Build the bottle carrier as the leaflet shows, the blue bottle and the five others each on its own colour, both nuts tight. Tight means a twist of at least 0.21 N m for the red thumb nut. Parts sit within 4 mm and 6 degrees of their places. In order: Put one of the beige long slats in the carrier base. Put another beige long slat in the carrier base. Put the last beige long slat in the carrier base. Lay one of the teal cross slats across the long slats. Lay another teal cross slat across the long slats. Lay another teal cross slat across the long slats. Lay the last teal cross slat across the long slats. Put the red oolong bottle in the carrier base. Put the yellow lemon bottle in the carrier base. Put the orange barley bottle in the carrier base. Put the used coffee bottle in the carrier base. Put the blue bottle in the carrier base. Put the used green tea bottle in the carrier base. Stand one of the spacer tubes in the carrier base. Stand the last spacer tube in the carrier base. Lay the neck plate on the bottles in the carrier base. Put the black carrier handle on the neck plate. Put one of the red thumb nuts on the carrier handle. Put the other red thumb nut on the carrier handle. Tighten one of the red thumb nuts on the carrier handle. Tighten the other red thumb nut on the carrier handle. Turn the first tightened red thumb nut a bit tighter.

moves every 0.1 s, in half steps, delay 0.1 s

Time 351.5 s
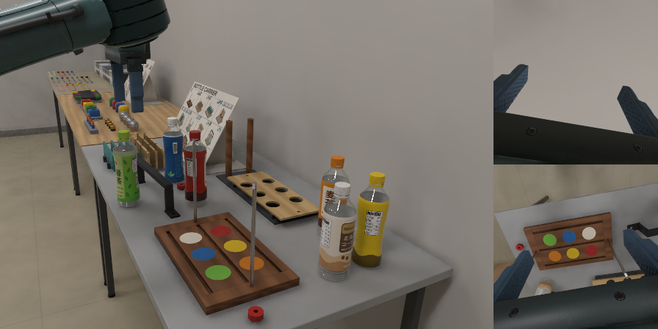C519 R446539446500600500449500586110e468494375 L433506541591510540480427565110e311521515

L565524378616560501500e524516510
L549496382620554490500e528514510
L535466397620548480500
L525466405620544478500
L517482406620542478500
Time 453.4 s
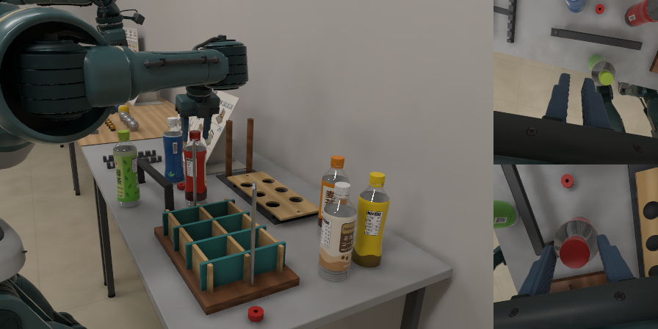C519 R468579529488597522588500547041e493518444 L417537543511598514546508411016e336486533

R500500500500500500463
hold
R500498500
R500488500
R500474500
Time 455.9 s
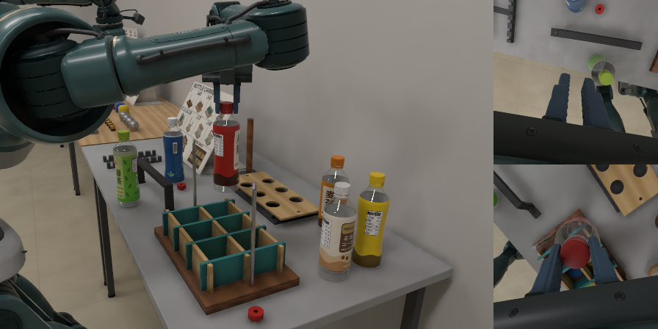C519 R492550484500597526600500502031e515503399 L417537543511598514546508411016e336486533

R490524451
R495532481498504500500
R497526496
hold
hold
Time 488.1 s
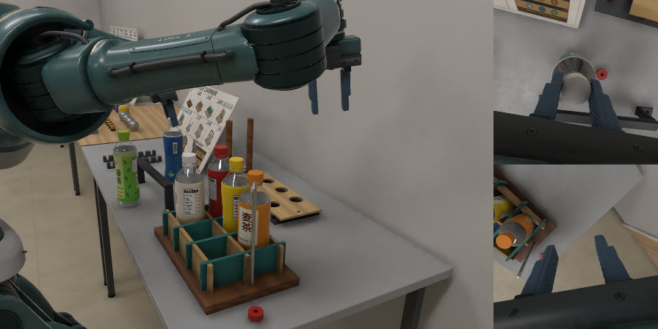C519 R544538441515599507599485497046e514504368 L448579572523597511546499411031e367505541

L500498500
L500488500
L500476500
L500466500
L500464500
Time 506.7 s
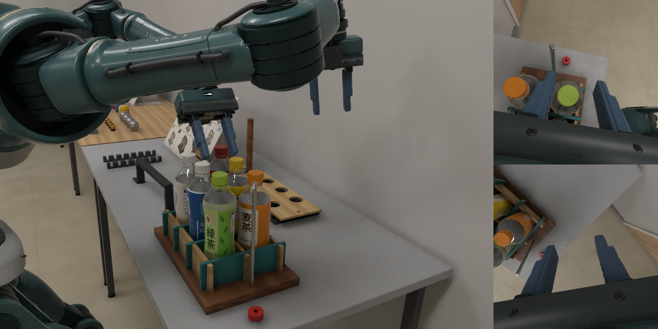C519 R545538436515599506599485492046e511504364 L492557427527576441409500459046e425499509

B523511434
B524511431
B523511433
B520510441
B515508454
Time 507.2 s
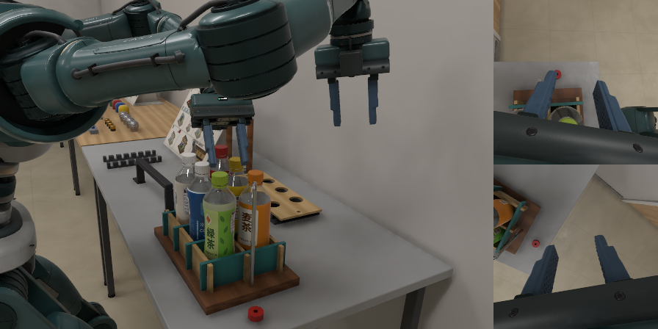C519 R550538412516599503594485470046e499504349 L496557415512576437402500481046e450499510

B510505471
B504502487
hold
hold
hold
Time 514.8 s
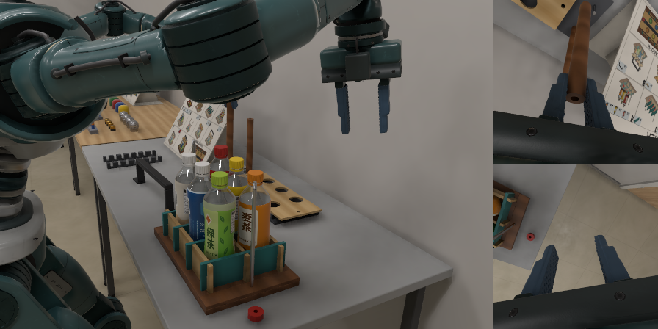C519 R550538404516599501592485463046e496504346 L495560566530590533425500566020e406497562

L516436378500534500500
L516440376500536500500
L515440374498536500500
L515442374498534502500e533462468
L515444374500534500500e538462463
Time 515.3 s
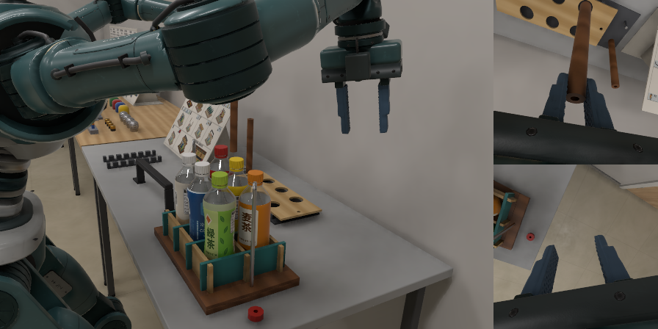C519 R550538404516599501592485463046e496504346 L498544534538590523449500586020e412487556

L517448371500536500500e540464461
L515452370500536500500e543470456
L515454370500538500500e545472452
L514456368498538500500e546474448
L514458368498536500500
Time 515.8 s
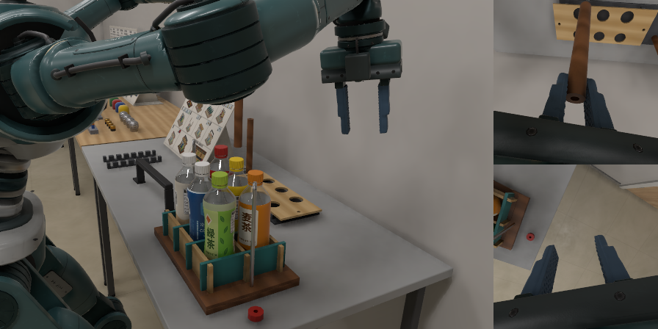C519 R550538404516599501592485463046e496504346 L502531500543590510479499598020e424479544

L514462366500536500500
L514468366500538500500
L516470364500538498500
L513472362498538498500e548492421
L513476362498538500500e545494415
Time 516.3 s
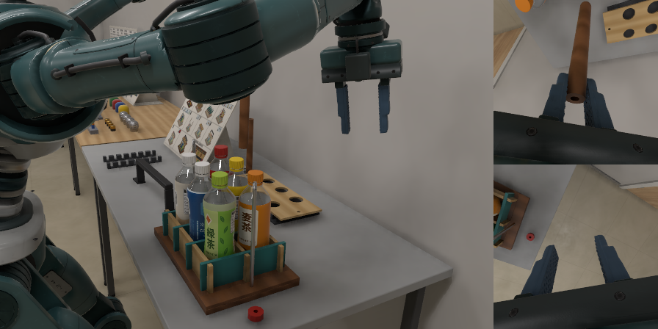C519 R550538404517599501592485463046e496504346 L505522465544590495513499599020e437476526

L514478364500538500500
L514480364500538500500
L512484366498538498500
L509492383498532498500
L507502408500526498500
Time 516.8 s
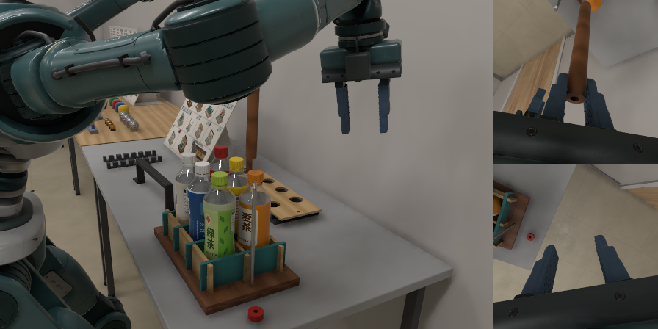C519 R550538404517599501592485463046e496504346 L508517430539590481545500589020e448478502

L505516446500516498500
L502526477
L501520496498502500500
hold
hold
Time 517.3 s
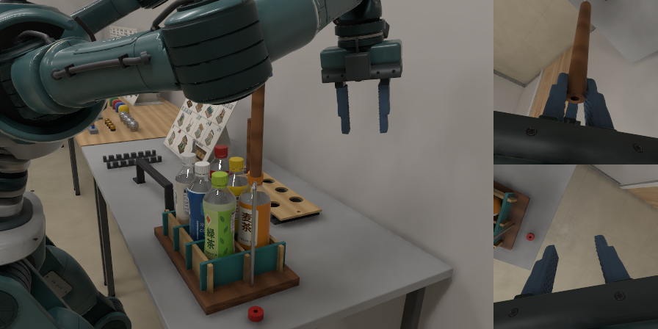C519 R550538404516599501592485463046e496504346 L509521420537590476554500584020e450481497

hold
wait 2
L500508500
L498518498
L498522498
L500518500
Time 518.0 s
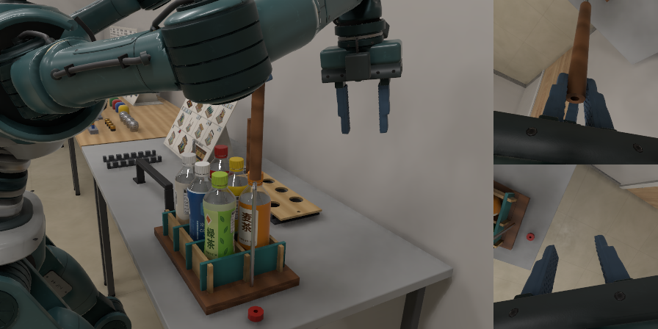C519 R550538404516599502592485463046e496504346 L509523419537590476554500584020e450482497

L500510500
hold
hold
L500520500
L500542500
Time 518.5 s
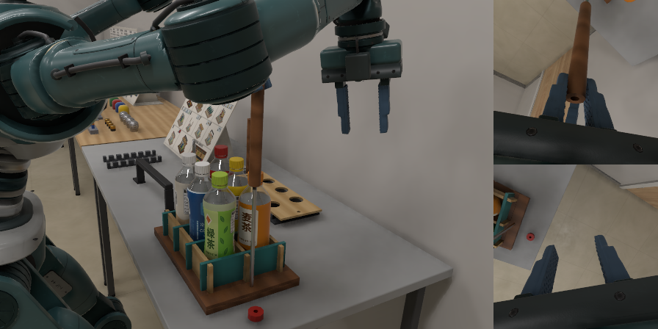C519 R550538404516599502592485463046e496504346 L509525419537590476554500584020e451483497

L500564500
L500576502e509520507
L498586502
L500586500
L500586500
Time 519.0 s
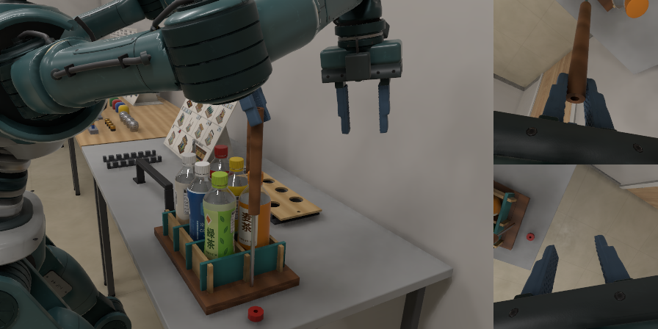C519 R550538404517599502592485463046e496504346 L509544420537590476554500584020e454490499

L500586500
L498586500
L498584500
L500580502
L502574502
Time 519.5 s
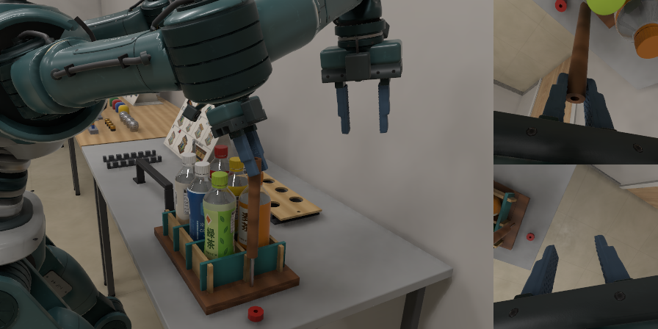C519 R550538404517599502592485463046e496504346 L509566419537590476554500584020e457499498

L500556500
L500538500
L500528500
L500524502
L500514500500500498500
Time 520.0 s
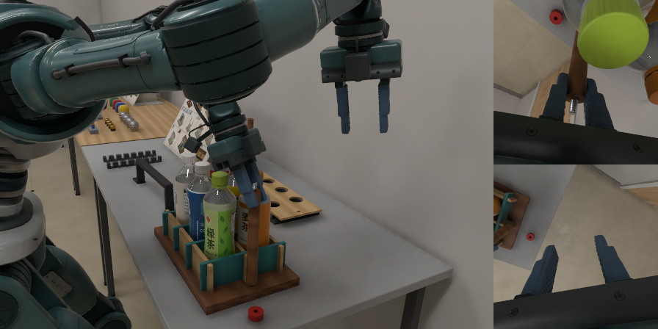C519 R550538404517599502592485463046e496504346 L509578420537590476554501584020e458505497

hold
hold
hold
L502500500500500500516
hold
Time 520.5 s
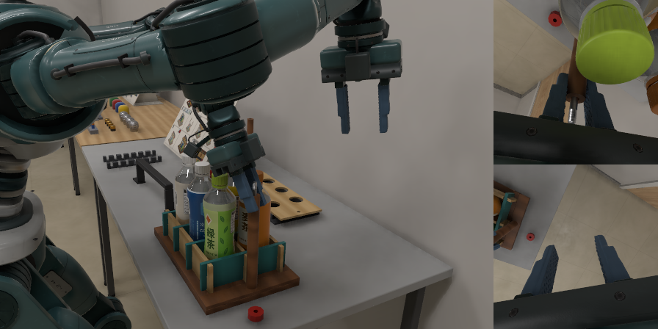C519 R550538404517599502592485463046e496504346 L509579419537590476554500584020e458505497

hold
hold
L500488500
L500466500
L500442500
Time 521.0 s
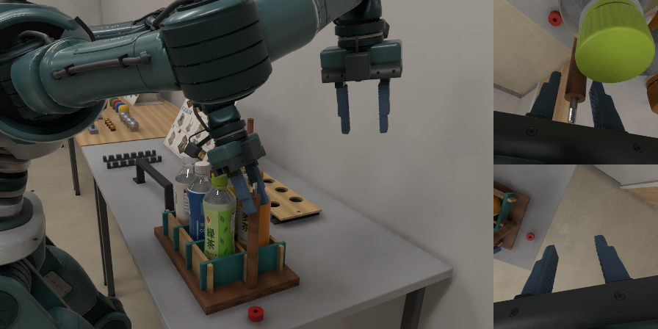C519 R550538404516599502592485463046e496504346 L509578419537590476554500584036e458503497

L500426500
L500432510500498500500
L501454528500492500500
L502474559500484500508
L503486591500476500500e480468560
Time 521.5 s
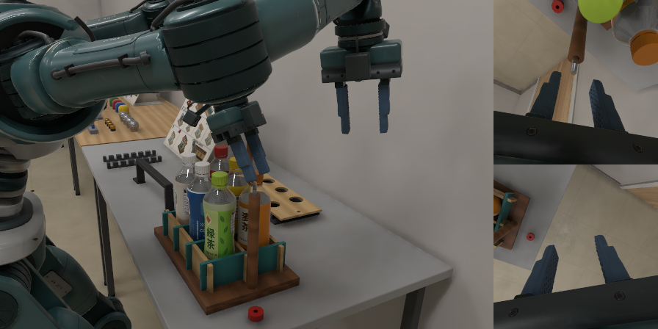C519 R550538404516599502592485463046e496504346 L509563423538590477551500586036e455495503

L503494617500470500500
L504496633500466500500
L503500639500464502500
L503502641500462502500
L501504640500462500500
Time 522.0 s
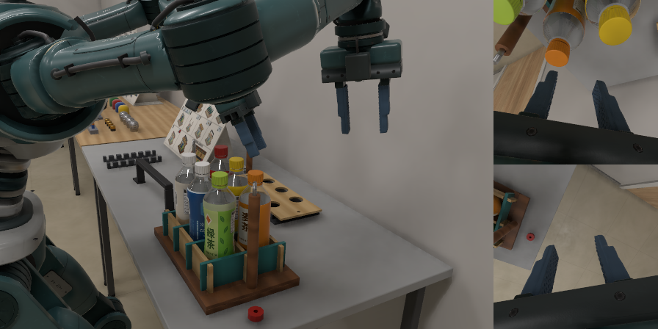C519 R550538404516599502592485463046e496504346 L510561455543590489524500597044e447490524

L501504642502462500500e455488568
L501504642502464500500e454492562
L501504640500464500500e453496559
L501504642500462502500
L501502642500462502500
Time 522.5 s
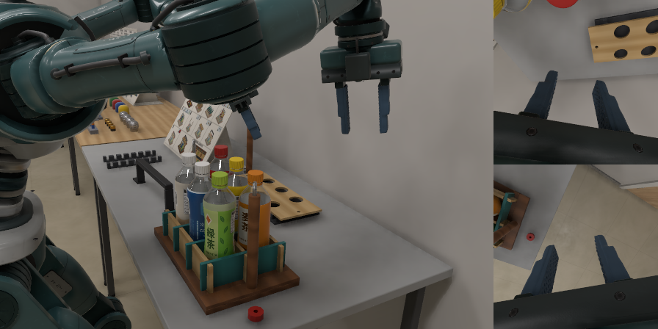C519 R550538404516599502592485463046e496504346 L511562492545589504491501600044e434489541

L501502640502464500500
L499504640502464500500
L499504640500462500500
L499504640500462500500e468510528
L499504640500462500500e473510523
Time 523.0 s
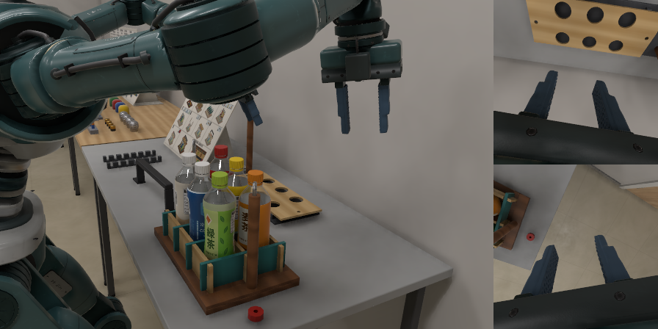C519 R550538404516599502592485463046e496504346 L511563529541590518458501591044e424492552

L499502640502464500500e481514519
L497504640500464500500e487518516
L497506640500464500500
L499508638502464500500
L498510636502464500500
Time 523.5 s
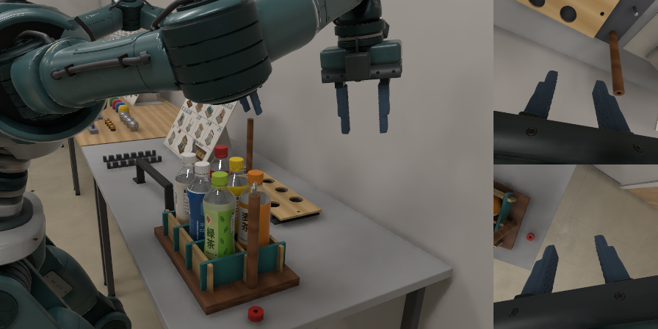C519 R550538404517599502592485463046e496504346 L511564565532590530431501572044e421497556

L498512620502468500500
L498516598500474500500
L500524563500482500500
L503534528
L503530506502498500500
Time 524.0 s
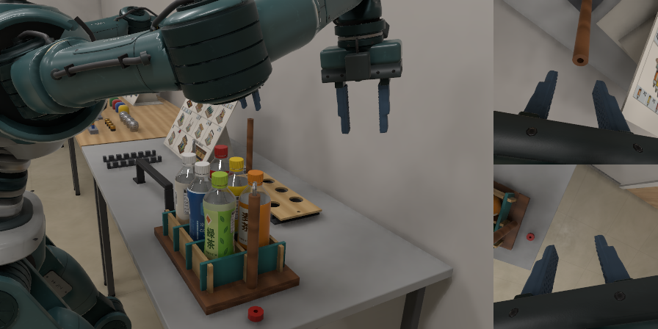C519 R550538404517599502592485463046e496504346 L511569590524590536416501554044e426505555

L502516500
hold
hold
hold
L502512498
L502526498
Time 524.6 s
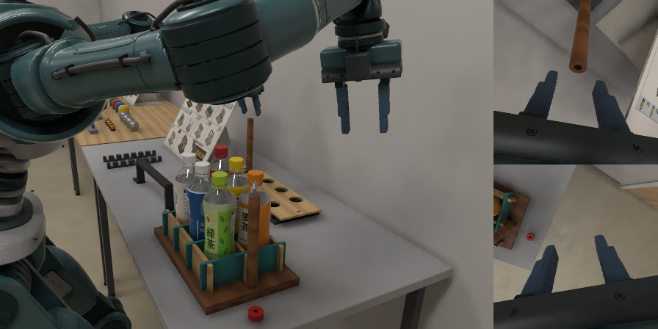C519 R550538404516599502592485463046e496504346 L511572591524590537416501554044e426507555

L502536498
L500536500
L500534500
L500528500
L500518500
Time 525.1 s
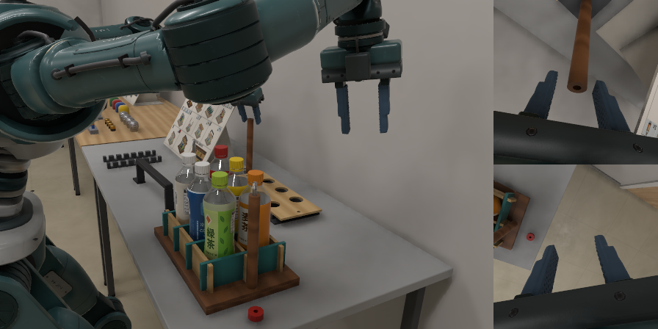C519 R550538404517599502592485463046e496504346 L511581590524590537416501554044e428511554

hold
hold
L498500500500500500460
L500500500500500500460
L500500500500500500460
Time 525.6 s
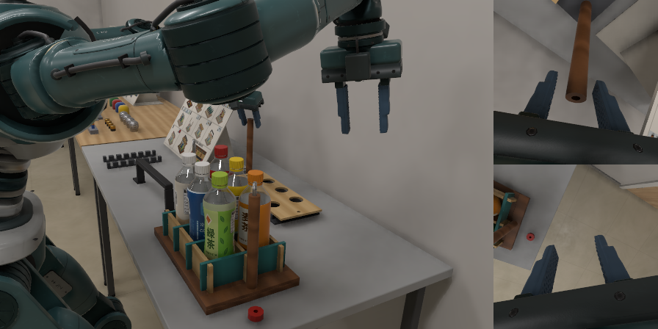C519 R550538404516599502592485463046e496504346 L511582590524590537416501554035e428511554

L500500500498500500465
hold
L500500500500500500500
L500498500
L500486500
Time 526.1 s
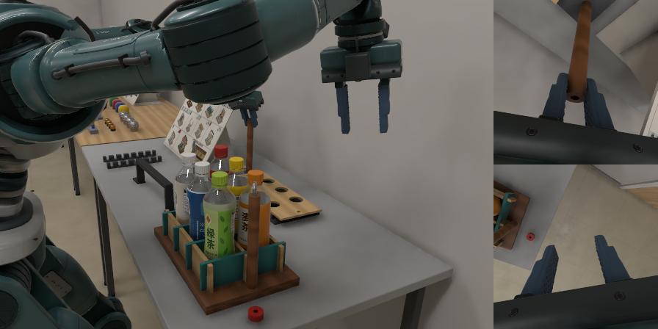C519 R550538404516599502592485463046e496504346 L511582590524590537416501554020e428512554

L500470500
L500458500
L500452500
L500456500
L500464500e497474496
